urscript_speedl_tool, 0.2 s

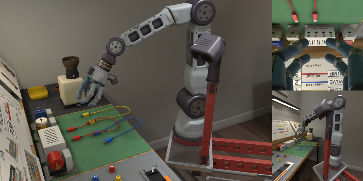R -217 514 1023, -51 81 -28, 48 0 -88, 32, tips 18 -24 146, 18 23 146, -18 23 146, -18 -24 147. Base. Camera 698, -1 42 91, 100 1 0

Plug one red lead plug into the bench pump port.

speedl(in_tool([0.048, 0.000, 0.072, 0.00, 0.00, 0.00]), a=5)
rq_move(191)
set_thumb([0.000, 0.000, 0.000])
set_index([0.000, 0.000, 0.000])
set_middle([0.000, 0.000, 0.000])
set_ring([0.000, 0.000, 0.000])
set_base([0.000, 0.000, 0.00])
